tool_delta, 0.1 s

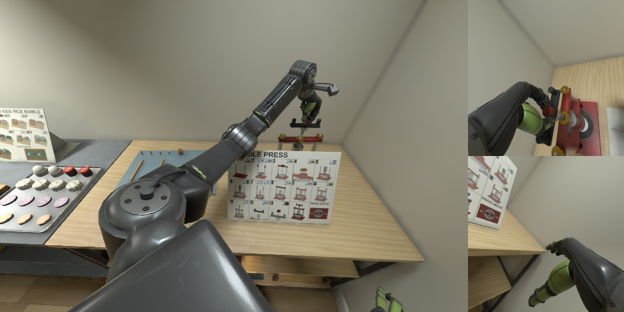R 353 575 27, 46 81 36, 64 -58 50, 96, tips 15 -12 123, 21 106 124, 4 106 125, -13 107 122, -28 104 102. L 305 336 583, -1 100 0, -80 -1 -60, 17, tips 16 -32 123, 24 -64 125, 6 -65 125, -10 -40 61, -21 -40 55. Base. Head 51 43. Camera 646, 0 68 74, 100 0 0

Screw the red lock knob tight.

R500500500500500500500t500500500i500500500r500500500 L499499498501500548499t500501500i500499500m500499500r500500502l500500501 B500500500 E499500
